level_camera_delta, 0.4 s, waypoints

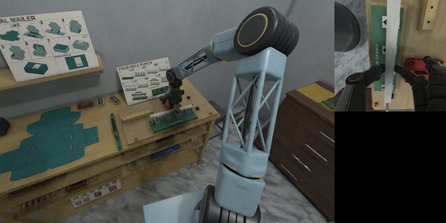R 40 716 722, -2 100 4, -40 -5 92, 17, tips 0 -23 175, 30 95 177, 0 18 178, -30 94 176. Camera 1636, 0 71 70, 100 0 0

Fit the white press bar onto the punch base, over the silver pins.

R501508500500500500485t500523490i500500500m500466483r500500500
